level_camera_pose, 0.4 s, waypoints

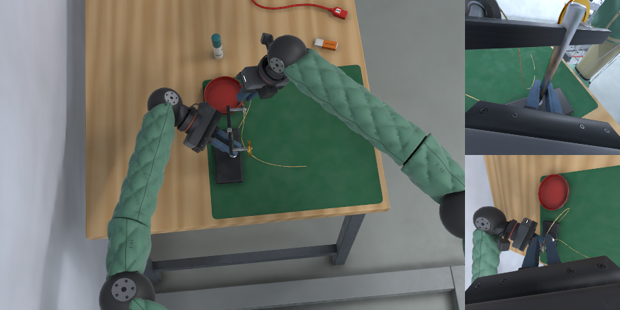R -62 1504 735, -48 88 -3, 83 47 31, 14. L -96 1624 646, 80 45 -39, -44 0 -90, 12. Camera 1688, -6 93 36, 100 6 0
R484876434452588497583547531014 L476906412580545461456500410012

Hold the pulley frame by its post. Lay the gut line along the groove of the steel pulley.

R486872434452588497583547531014 L476906412580545460455500410000
